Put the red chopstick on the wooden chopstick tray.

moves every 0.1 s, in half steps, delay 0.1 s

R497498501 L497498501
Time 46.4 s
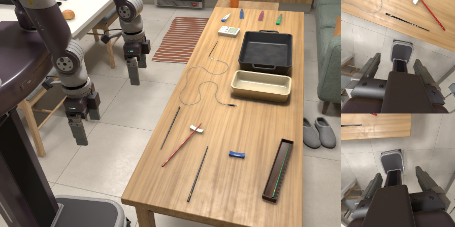C540 R433658425501600500484500401094e408536426 L463657490501600500484500401094e431538502

B502502500
B509506500
B518512500
B527519500
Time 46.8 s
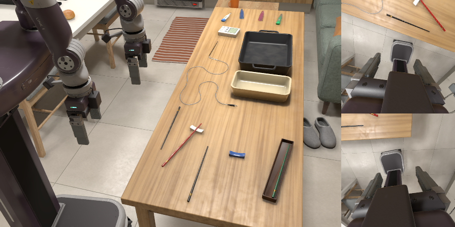C540 R435658426501600500484500401094e410536426 L464656491501600500484500401094e433538502

B535525500
B542530501
B548533501
B552537501
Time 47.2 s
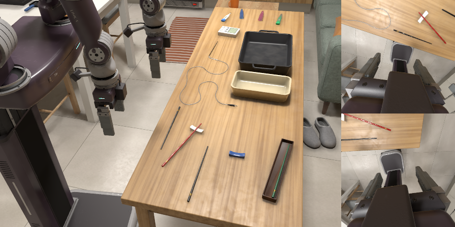C540 R453658435501600500485500401094e425536434 L482657500501600500484500401094e448538510

B554538500
B556539500
B556539501
B555539501
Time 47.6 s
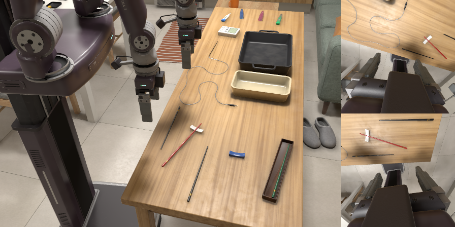C540 R478658448501600500485500401094e450536446 L508657513501600500484500401094e473538522

B551536500
B546532500
R494498498 B539528500
B532523501
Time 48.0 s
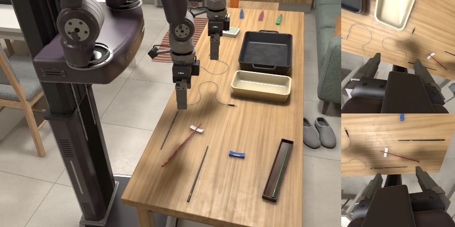C540 R502658460501600500485500401094e474535458 L531657525500600500484500401094e496538534

B524517501
B516511500
hold
hold
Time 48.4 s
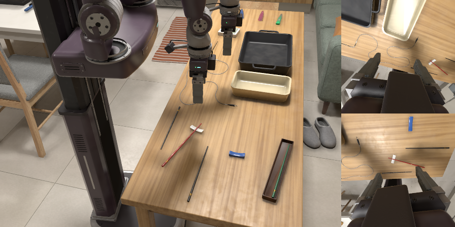C540 R512658465501600500485500401094e486535464 L541657530500600499485500401094e508538540

hold
hold
hold
hold
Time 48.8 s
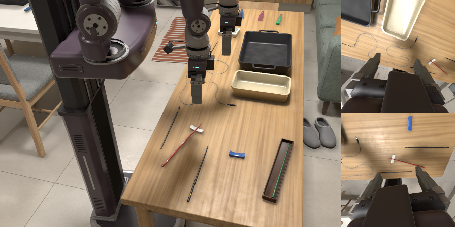C540 R511658464501600500485500401094e486535464 L540657529501600500484500401094e509538540

hold
hold
hold
hold
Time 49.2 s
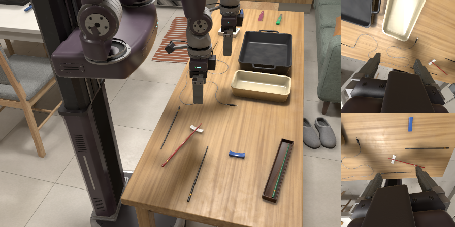C540 R512658464501600500485500401094e486536464 L541657529501600500485500401094e509538540

hold
R493508497500490500500
R484518492500480500500
R477526487500470500500
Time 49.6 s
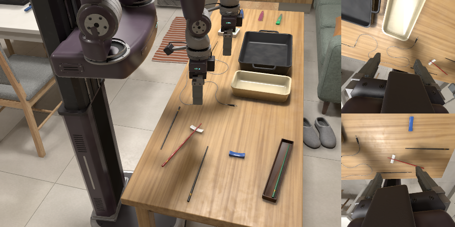C540 R511660464501600500490500401094e487536464 L541657529501600500484500401094e509538540

R474532484500466500460
R473538486500462500460
R475538486500462500460
R477538487500462500467e504536489 Le502500501
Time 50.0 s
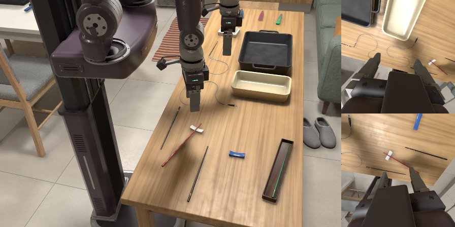C540 R506667461500600500515500401054e490541462 L541657529501600500484500401094e509538540

R479540488500462500500e502538488 Le504500501
R479540488501462498500e518538486
R481542488501462498500e534538485
R482544491500462500500e528542487 Le504500500
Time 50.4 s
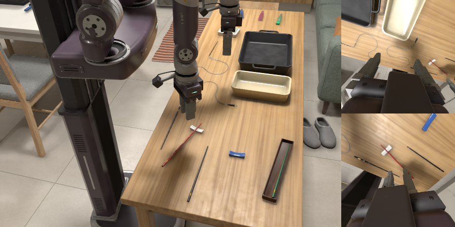C540 R501676458500600500543500410028e493549459 L540657529501600500485500401094e509538540

R484544492498462499500
R484542492498462499500
R485542494500462500500
R489540496500466500500
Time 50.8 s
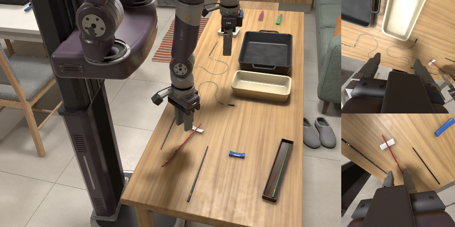C540 R499686456500600500566500425028e499558456 L541657529501600500484500401094e510538540

R491534496500472500500
R494524498501478498500
R496516499501484498500
R496508500
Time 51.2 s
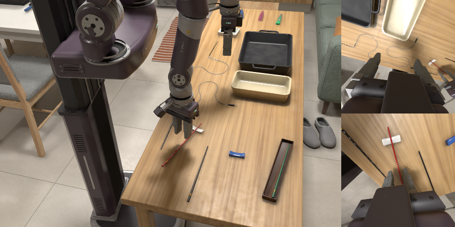C540 R497693455500600500580500439028e502566454 L541657529501600500484500401094e509538540

R497502501498498499500
hold
hold
R498520499
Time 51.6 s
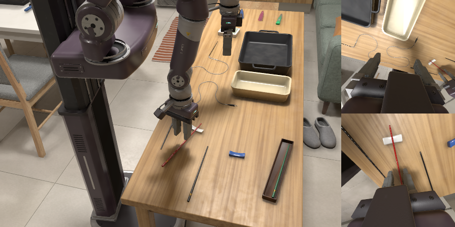C540 R497694455500600500581500441028e502567454 L541657529501600500484500401094e509538540

R499542497500502500500
R499544497
R500534500
R499520502
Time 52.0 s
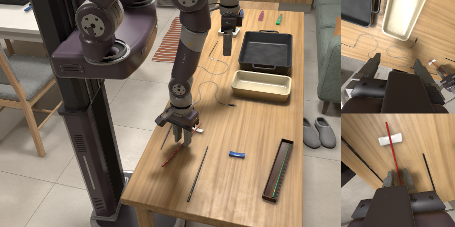C540 R497702454500600500580500441028e504574453 L541657529501600500484500401094e509538540

R497510501
hold
hold
R500498500501500498472
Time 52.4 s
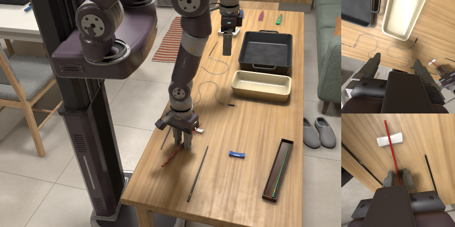C540 R497704455500600500580500441028e505578453 L541657529501600500484500401094e509538540

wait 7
R497498501
hold
R497498501
hold
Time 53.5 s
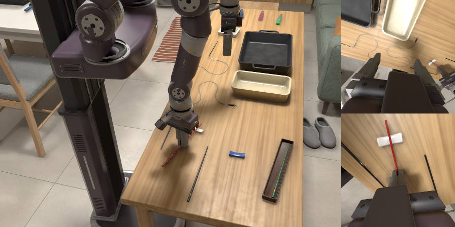C540 R497704455501600500580499441004e505577453 L541657529501600500484500401094e509538540

hold
R505476498
R518454492
R541442481499498502500
R566444474500496500500
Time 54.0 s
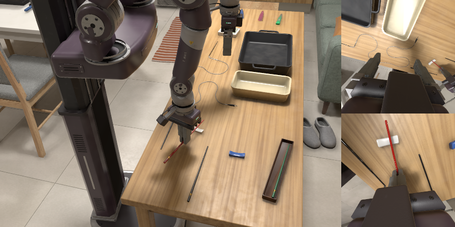C540 R500698453501600500581499441004e504572453 L541657529501600500484500401094e509538540

R581452467500494500500e507456481 Le500500500
R590464461500494500500e518470481
R592476460500494500500 Le497502501
R594482461501494498500
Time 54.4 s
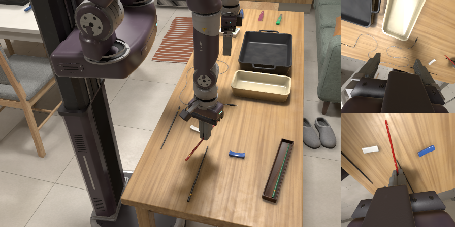C540 R517689446501600500583499444004e505563449 L541657529501600500484500401094e510538540

R595488459501492498500
R597492458501492498500
R597500458500494500500
R597506460500494500500
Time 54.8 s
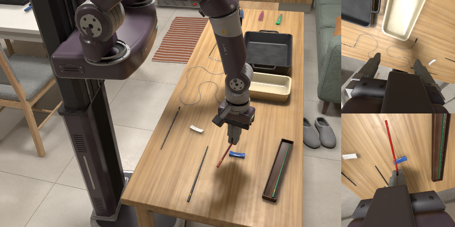C540 R538687437500600501586500449004e509565445 L540657529501600500484500401094e509538540

R597512458499494497500
R595516459500492496500
R584520464499494497500
R571524469499494497500
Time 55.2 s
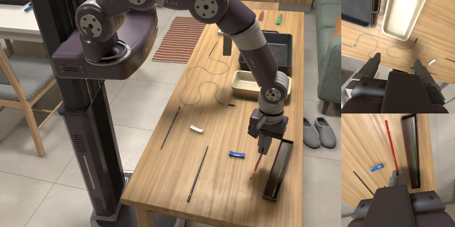C540 R559690428500600501588501453004e515577442 L541657529501600500484500401094e509538540

R551528479
R530528488
R513520494
hold
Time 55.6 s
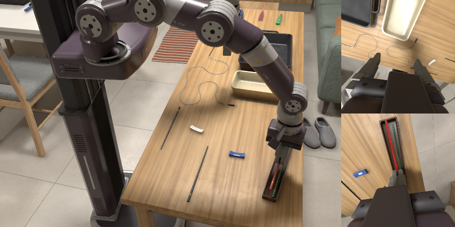C540 R568695424500600501589500455004e519591440 L541657529501600500484500401094e509538540

hold
hold
hold
R499512504
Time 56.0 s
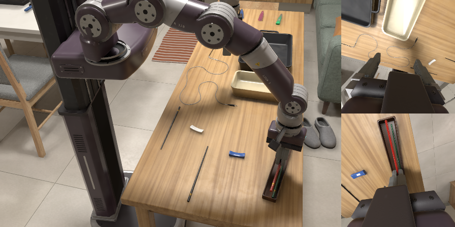C540 R569696424501600501589499455004e519592440 L541657529501600500484500401094e509538540

R498524506503498499500
R496526505
R497518503
R497510501
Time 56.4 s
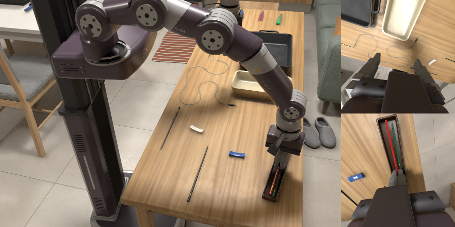C540 R568701424501600502590500456004e519596439 L541657529501600500484500401094e509538540

R497506501
hold
hold
hold
R499500502500500500514
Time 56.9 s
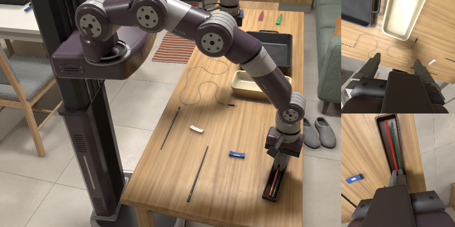C540 R568702424501600502590499456004e519598440 L541657529501600500484500401094e509538540

R499500502500500500508
R497498501
hold
R497488501
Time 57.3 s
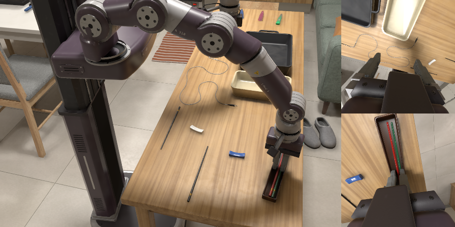C540 R568702424501600501590500456012e519598440 L541657529501600500484500401094e509538540

R497472501
R497448501
R495428502
R487416506
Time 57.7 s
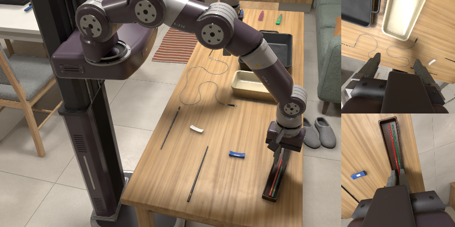C540 R568695424502600501590499456012e519592440 L541657529501600500484500401094e509538540

R476412508
R467420509499500502538
R465438508
R474460507
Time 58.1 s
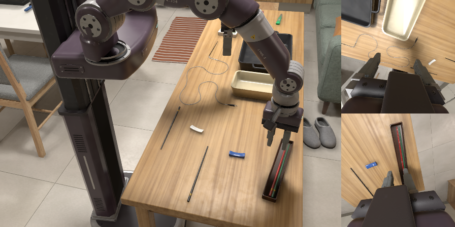C540 R563678426502600501590499456045e515574441 L541657529501600500485500401094e509538540

R485480505
R495494502
hold
hold
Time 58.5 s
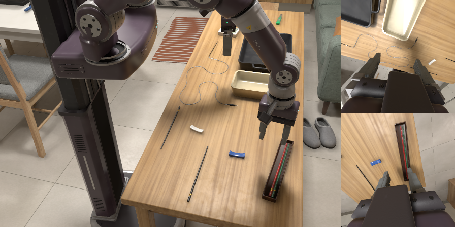C540 R561675426501600501590499456050e513568441 L541657529501600500484500401094e509538540

hold
hold
hold
hold
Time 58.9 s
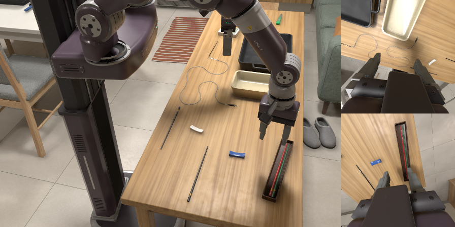C540 R561675426501600501590500456050e513568441 L541657529501600500484500401094e509538540

hold
hold
hold
hold
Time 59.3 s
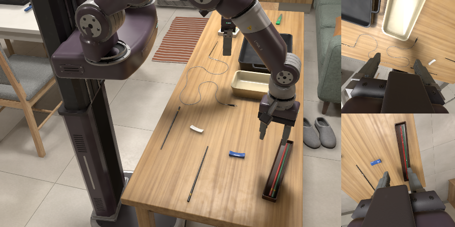C540 R561675426501600501590500456050e513568441 L541657529501600500484500401094e509538540

done
